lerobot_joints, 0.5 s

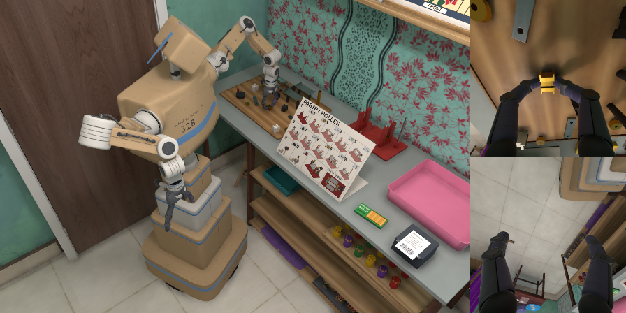R joints -13 134 16 133 -56 27 64, 274 -383 229, 0 0 -100, 0 100 0, 126, tips 0 -74 146, 0 74 147. L joints 35 104 -72 108 -51 0 -22, 166 583 27, 0 0 -100, 48 88 0, 16, tips 0 16 145, 0 -16 146. Torso joints 505. Base. Camera 891 -1034 1345, -37 62 -69, 87 50 -2
{"right_j1.pos": -13.4, "right_j2.pos": 134.0, "right_j3.pos": 16.1, "right_j4.pos": 133.3, "right_j5.pos": -56.1, "right_j6.pos": 27.2, "right_j7.pos": 63.9, "right_grip.pos": 100, "right_thumb_x.pos": 0.0, "right_thumb_y.pos": -74.4, "right_thumb_z.pos": 146.1, "right_index_x.pos": 0.0, "right_index_y.pos": 73.6, "right_index_z.pos": 146.7, "left_j1.pos": 34.6, "left_j2.pos": 103.8, "left_j3.pos": -72.0, "left_j4.pos": 108.0, "left_j5.pos": -50.5, "left_j6.pos": 0.1, "left_j7.pos": -22.3, "left_grip.pos": 13, "left_thumb_x.pos": 0.0, "left_thumb_y.pos": 16.1, "left_thumb_z.pos": 144.7, "left_index_x.pos": 0.0, "left_index_y.pos": -16.4, "left_index_z.pos": 145.6, "t1.pos": 505.1, "forward.pos": 0.0, "left.pos": 0.0, "turn_left.pos": 0.0}

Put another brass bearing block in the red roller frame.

{"right_j1.pos": -13.4, "right_j2.pos": 134.0, "right_j3.pos": 16.1, "right_j4.pos": 133.3, "right_j5.pos": -56.1, "right_j6.pos": 27.2, "right_j7.pos": 63.9, "right_grip.pos": 100, "right_thumb_x.pos": 0.0, "right_thumb_y.pos": -74.4, "right_thumb_z.pos": 146.1, "right_index_x.pos": 0.0, "right_index_y.pos": 73.6, "right_index_z.pos": 146.8, "left_j1.pos": 37.9, "left_j2.pos": 112.6, "left_j3.pos": -64.9, "left_j4.pos": 110.6, "left_j5.pos": -59.6, "left_j6.pos": 7.9, "left_j7.pos": -14.9, "left_grip.pos": 1, "left_thumb_x.pos": 0.0, "left_thumb_y.pos": -15.2, "left_thumb_z.pos": 126.4, "left_index_x.pos": 0.0, "left_index_y.pos": 29.2, "left_index_z.pos": 114.2, "t1.pos": 504.9, "forward.pos": -0.2, "left.pos": 0.2, "turn_left.pos": 0.0}
